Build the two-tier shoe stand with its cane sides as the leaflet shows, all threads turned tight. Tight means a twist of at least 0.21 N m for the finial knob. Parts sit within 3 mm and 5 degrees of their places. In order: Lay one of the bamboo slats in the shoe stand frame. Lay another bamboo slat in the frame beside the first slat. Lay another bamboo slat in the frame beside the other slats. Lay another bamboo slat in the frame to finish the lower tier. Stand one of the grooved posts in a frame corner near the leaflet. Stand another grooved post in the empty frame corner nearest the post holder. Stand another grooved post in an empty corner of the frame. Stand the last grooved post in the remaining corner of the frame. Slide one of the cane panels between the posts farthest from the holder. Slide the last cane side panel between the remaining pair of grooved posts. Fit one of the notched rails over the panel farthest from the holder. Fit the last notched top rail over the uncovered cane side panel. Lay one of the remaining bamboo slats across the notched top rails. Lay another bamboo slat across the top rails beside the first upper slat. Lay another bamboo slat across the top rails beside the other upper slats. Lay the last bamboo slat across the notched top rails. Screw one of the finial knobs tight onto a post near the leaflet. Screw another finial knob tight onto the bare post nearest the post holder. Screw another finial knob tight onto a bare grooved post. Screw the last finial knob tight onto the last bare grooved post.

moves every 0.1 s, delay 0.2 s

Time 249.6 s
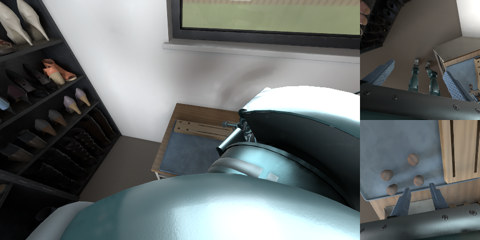C547 R575652339501600500522499598042e609543300 L384548294500600500575500566110e387503219 E458547

hold
hold
R500512500500501500500e493497516
R500523500e485496531
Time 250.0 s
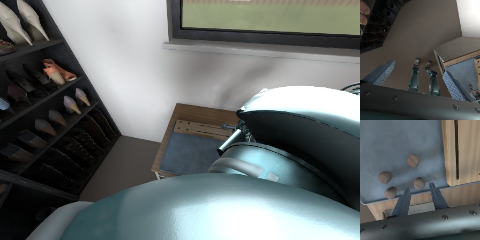C547 R574653339501600501522499598042e609543301 L384548294500600500575500566110e387503220 E458547

R500525500e479496538
R500522500
R500513499
R500504499
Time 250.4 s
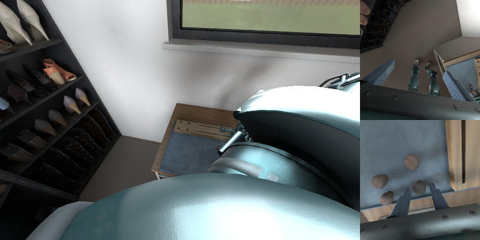C547 R574662339501600501523499597042e600542316 L384548294500600500575500566110e387503219 E458547

hold
hold
R500500500499500500460
R500500500499500500460
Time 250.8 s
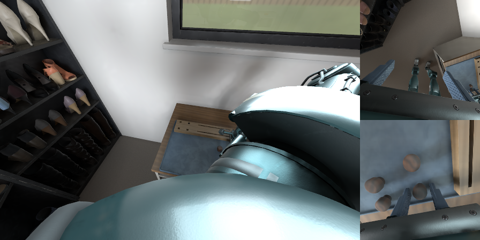C547 R574664339501600501523499597042e599542318 L384548294500600500575500566110e387503220 E458547

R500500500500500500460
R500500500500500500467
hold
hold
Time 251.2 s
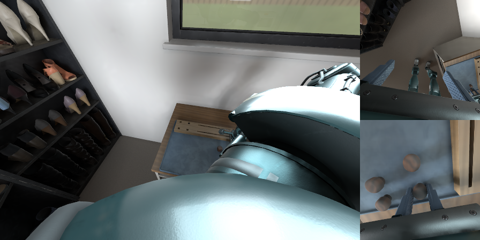C547 R574664339501600500523500597028e599542318 L384548294500600500575500566110e387503220 E458547

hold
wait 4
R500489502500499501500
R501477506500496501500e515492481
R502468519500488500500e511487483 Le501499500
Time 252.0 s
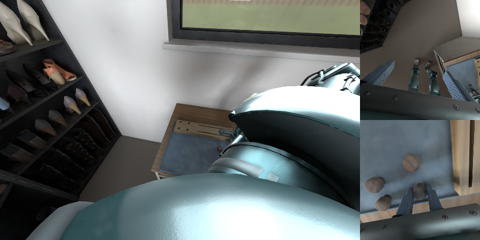C547 R574663339500600500522500598028e601541316 L384548294500600499575500566110e387503219 E458547

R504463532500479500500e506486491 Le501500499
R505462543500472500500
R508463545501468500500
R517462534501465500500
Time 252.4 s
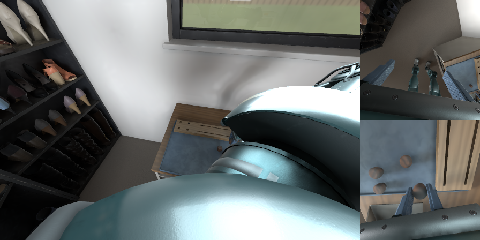C547 R576647351500600500494500600029e604536310 L384548294500600500575500566110e388502220 E458547

R528461516500464500500
R537462497500465500500e516489464
R542464483500466500500e517489456
R544465477500467500500e514487454
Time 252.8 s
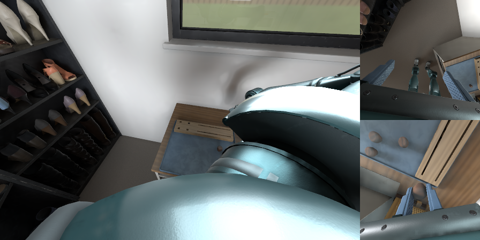C547 R590628358500600500440500580028e609532301 L384548294500600499575500566110e388502220 E458547

R544466476500468499500e510487456
R543469478500469499500e506488461
R539473480500471500500e503491468
R530481485499478500500e502497476
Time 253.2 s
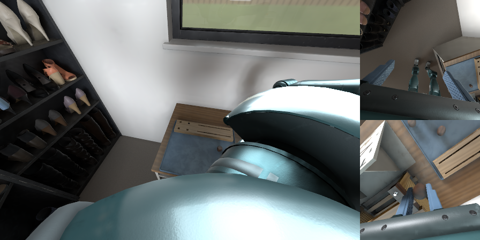C547 R606615349500600501413500549028e613527282 L384548294500600500575500566110e387503220 E458547

R520488490500486500500e501499486
R509495495500493499500
hold
R500500500
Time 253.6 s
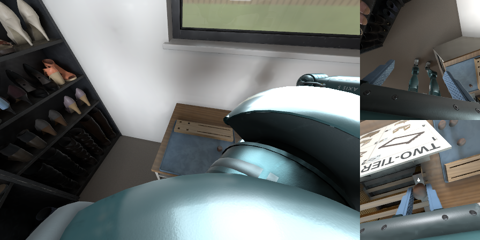C547 R615609344500600500404500528028e614526274 L384548294500600500575500566110e387502220 E458547

hold
R500502500
R500509499500496500500
R499516498500492500500
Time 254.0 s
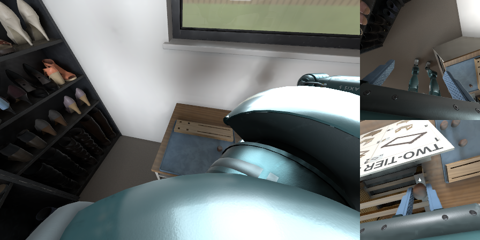C547 R615610344501600500404501528028e614526275 L384548294500600500575500566110e387503220 E458547

R499518498500493500500
R499516499500496500500
R500513500
R500509500
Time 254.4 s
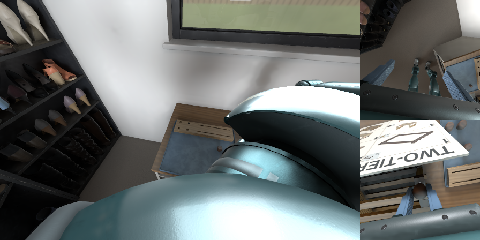C547 R615617343501600500402501519028e614528276 L384548294500600500575500566110e387503220 E458547

R500505500
hold
hold
R500503500500525501500e500501501
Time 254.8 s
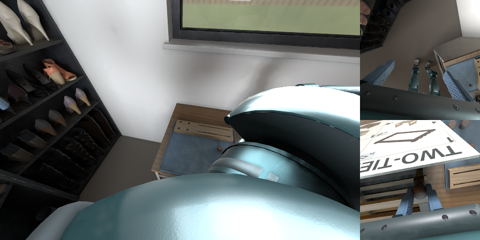C547 R615619343501600500402501518028e614528277 L384548294500600500575500566110e388503220 E458547

R500503500500549501500e500500500
R500503500500559501500
R499503500500560501500e499496503
R499503500500560500500e500499501
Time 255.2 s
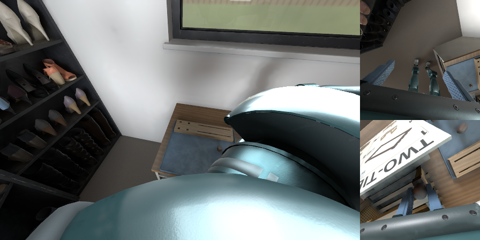C547 R615619343501600500428501569028e614527278 L384548294500600500575500566110e388503220 E458547

R499503500500560500500
R500502500500560501500
R500502500500560500500e499496502
R500502500500560500500
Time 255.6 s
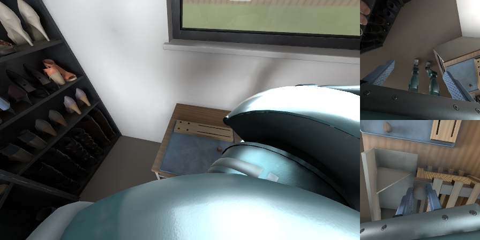C547 R615619343501600500508500600028e614526279 L384548294500600500575500566110e388503220 E458547

R500502500500560500500
R500502500500560500500e498493504
R500502500500560500500
R500502499500560500500e498494504
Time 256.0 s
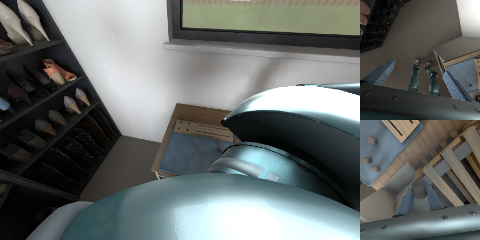C547 R615619343500600500582500557028e613523280 L384548294500600500575500566110e388503220 E458547

R500502499500560500500
R500502499499560500500e498494505
R500502500499560500500
R500502499499560500500
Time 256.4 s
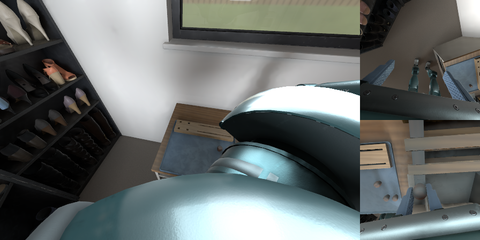C547 R615619343500600501596500472028e612520282 L384548294500600500575500566110e388502220 E458547

R500502499499561500500e496491508
R500502499499561500500
R500502499499560500500e496492509
R500502499499560500500
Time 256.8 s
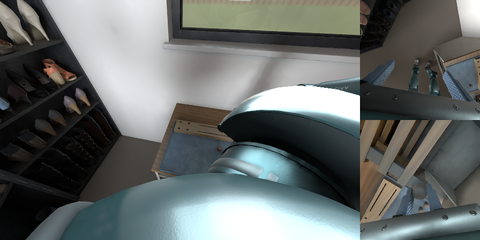C547 R615618343500600501538501408028e611516285 L384548294500600500575500566110e388503220 E458547

R500502499498560500500e495492511
R500502499498560500500
R500502499499560500500e494492511
R499502498499560500500
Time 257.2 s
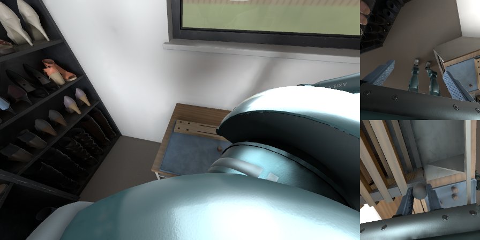C547 R615619343501600501453501412028e608512289 L384548294500600500575500566110e388503220 E458547

R499502499499556500510
R500502499499536501509
hold
hold
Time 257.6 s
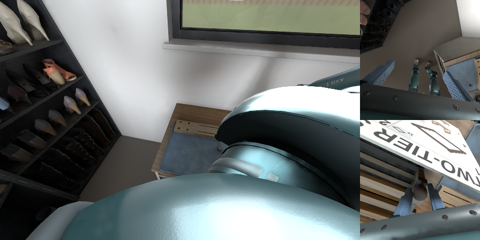C547 R615619343501600500406501467038e605508294 L384548294500600500575500566110e388502219 E458547

hold
R499500500
hold
hold
hold
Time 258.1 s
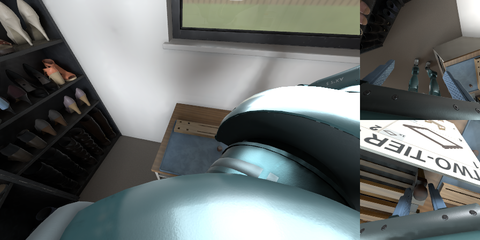C547 R615619343500600500405500468037e605508294 L384548294500600500575500566110e388502220 E458547

R500500500500476500500e505506493
R500500500500451500500
R500500500500441500500e508511488
R500500500500441500500
